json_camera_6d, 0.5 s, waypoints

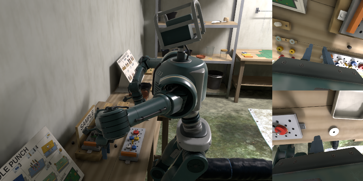R 42 164 1398, 24 89 39, 1 -41 91, 0. L -143 304 1046, 2 92 40, 18 -39 90, 33. Base. Camera 781, -2 -92 -40
{"right": {"position": [0.042, 0.164, 1.398], "rotation": [-0.970, 0.217, 0.109, 0.012, -0.405, 0.914], "gripper": 0.000}, "left": {"position": [-0.143, 0.304, 1.046], "rotation": [-0.983, -0.054, 0.175, 0.182, -0.393, 0.902], "gripper": 0.033}, "base": [0.000, 0.000, 0.000]}

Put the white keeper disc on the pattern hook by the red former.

{"right": {"position": [0.058, 0.162, 1.440], "rotation": [-0.970, 0.217, 0.108, 0.011, -0.405, 0.914], "gripper": 0.056}, "left": {"position": [-0.143, 0.304, 1.046], "rotation": [-0.983, -0.054, 0.174, 0.182, -0.393, 0.902], "gripper": 0.033}, "base": [0.000, 0.000, 0.000]}
